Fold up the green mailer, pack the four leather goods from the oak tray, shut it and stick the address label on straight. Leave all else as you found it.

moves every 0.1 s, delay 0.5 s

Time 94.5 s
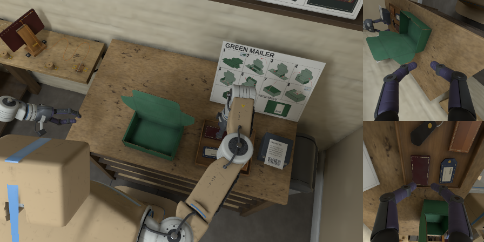C566 R537775362487599503476500403030t500476646i500523647e535694310 L393750363573567515434574487028t500523646i500478647e294695326

hold
R499505499500500499500t500498500i500502499
R499511500500500498500t500486500i500514499
R499515500499500497500t500482500i500518500e488503506
R498514500500500496500e490504506
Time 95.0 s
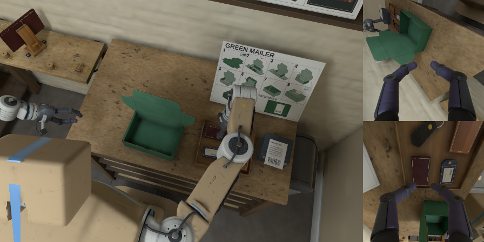C566 R537776362486599503476500403030t500476646i500523647e535694310 L393750364573567515434574487028t500523646i500478647e294695326

R499513500500500496500e489505506
R499514500500500497500e487506507
R499513500500500498500e487507508
R499509500500500498500e489505505
R499508499
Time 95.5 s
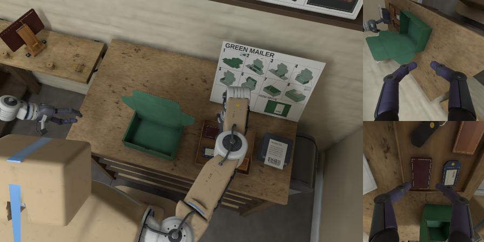C566 R537782363491600502476500403064t500459646i500540647e531696312 L393750364573567515434574487028t500523646i500478647e294695326

R499507498500500499500
R500506498
R500506497
R500505497
R500505497
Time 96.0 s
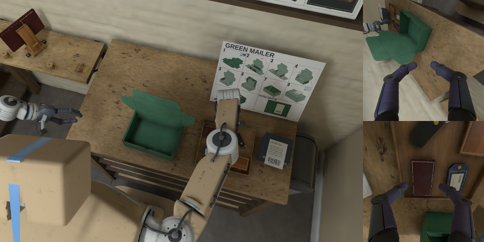C566 R536788364494600501476500403066t500458646i500541647e526698315 L393750364573567514434574487028t500523646i500478647e294695326

R500504497
R499504497
R500504497
R499504497
hold
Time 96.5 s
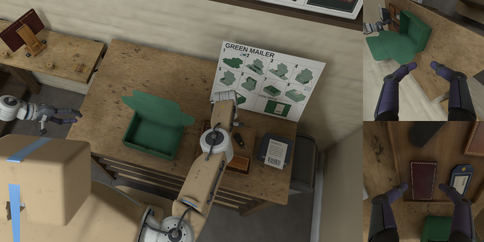C566 R537792364495600501476500403066t500458646i500541647e523701316 L393750364573567515434574487028t500523646i500478647e294695326

hold
hold
hold
Rt500505500i500495500
hold
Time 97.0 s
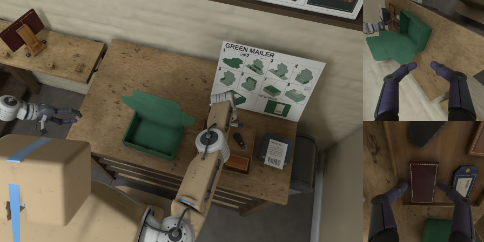C566 R536794364494600501476499403066t500458646i500541647e520703316 L393750364573567514434574487028t500523646i500478647e294695326

Rt500505500i500495500
Rt500505500i500495500
Rt500505500i500495500
Rt500501500i500498500
Rt500504500i500492499
Rt500507499i500487498
Rt500509498i500486497
Rt500510498i500485497
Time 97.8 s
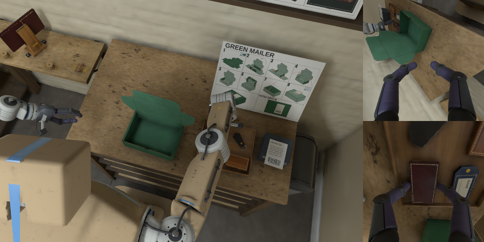C566 R536794364495600501476500403054t500464646i500535647e520703316 L393750364573567515434574487028t500523646i500478647e294695326

Rt500510498
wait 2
R500497497
R500495497
R500493497
R500491496e511491497
R499486496
R500481496
R500475496
R499473496
R499480496500500500500
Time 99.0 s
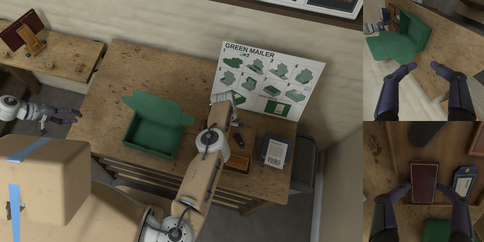C566 R537793364495600501476500403053t500465646i500534647e523701316 L393750364573567514434574487028t500523646i500478647e294695326

hold
hold
hold
hold
hold
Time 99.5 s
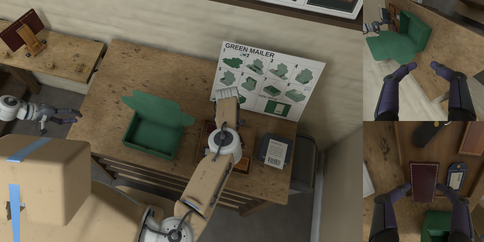C566 R536782364495600501476500403053t500465646i500534647e530693313 L393750364573567514434574487028t500523646i500478647e294695326

R499498496
hold
hold
hold
R482494486500508501500
R465488476501516501500
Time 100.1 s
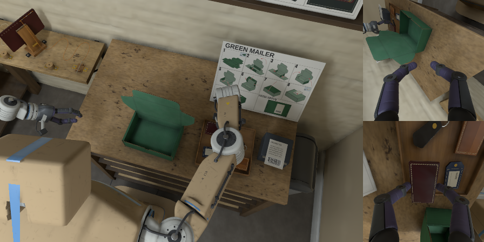C566 R536782364495600501476500403053t500465646i500534647e531693313 L393750364573567514434574487028t500523646i500478647e294695326

R458483471502521500500e529492478
R454483468502523500500e517483487
R450485469501525501500e507479494
R450488475500525502500e495480505
R450492485500528502500e484487513
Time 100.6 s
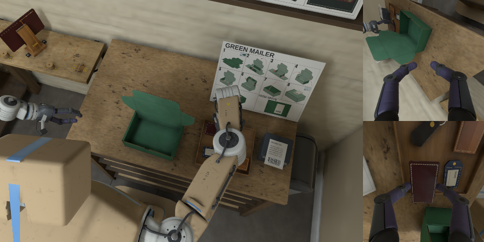C566 R529780359495600502466500406053t500465646i500534647e538693307 L393750364573567514434574487028t500523646i500478647e294695326

R450494497501530502500e475494521
R451498506501531502500e467498525
R451499513501533502500e460501527
R453502516501532502500e456502525
R452502517502533502500e451500523 Le501502501
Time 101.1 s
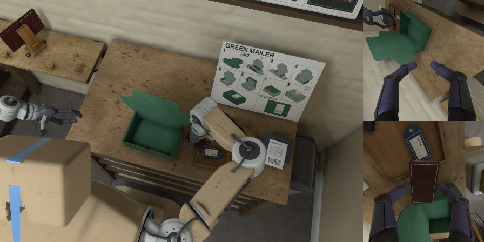C566 R504773348497600508429503430053t500465646i500534647e541685306 L393750364573567515434574487028t500523646i500478647e294695327

R454501517502532501500e449503520
R454501517502532501500
R457504516502530501500
R463507513502526501500
R473516509502519501500
